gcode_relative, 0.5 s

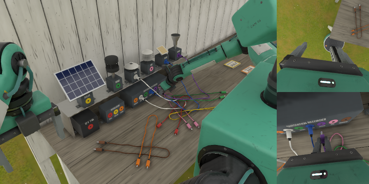R 681 -412 55, 52 -3 -85, -7 -100 0, 13. L 412 389 453, 0 0 -100, 0 -100 0, 110. Base. Camera 18 453 814, 58 -58 -57, -73 -68 -5

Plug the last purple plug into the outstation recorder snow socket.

T1 G91 G1 X26.1 Y-3.9 Z0.9 A-0.4 B-0.6 C0.0 S0.0
